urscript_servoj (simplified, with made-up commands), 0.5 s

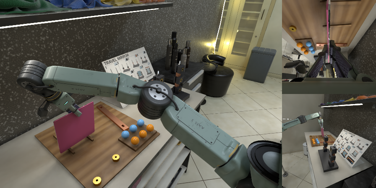R joints 6 114 -100 46 -95 113 -53, 875 76 195, 9 -50 -86, 99 -5 14, 3. Torso joints 617. Base. Camera 320 401 625, 51 -70 -50, -81 -59 1
servoj([0.1100, 1.9847, -1.7473, 0.8069, -1.6553, 1.9663, -0.9281])
rq_move(248)
set_torso([0.617])
set_base([0.000, 0.000, 0.0000])

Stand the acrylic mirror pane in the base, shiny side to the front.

servoj([0.1080, 2.0280, -1.7026, 0.7318, -1.6092, 2.0159, -0.8164])
rq_move(255)
